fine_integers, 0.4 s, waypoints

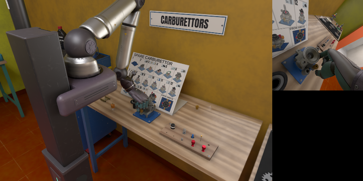R 342 -54 65, 0 0 -100, 26 -97 0, 6, tips 4 31 125, 28 59 126, 7 45 70, -10 42 62, -21 41 55. Base. Camera -316 -592 657, 66 58 -48, 65 -76 -2
34208,-5438,6546,31137,4103,21,636,410,3060,12456,2827,5917,12606,661,4475,6973,-1012,4188,6197,-2126,4105,5543,0,0,0

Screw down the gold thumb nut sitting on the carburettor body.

34198,-5444,6539,31138,4107,16,0,1440,4470,12281,2240,4437,12238,662,4467,6884,-1018,4183,6121,-2130,4108,5507,-4,-4,0
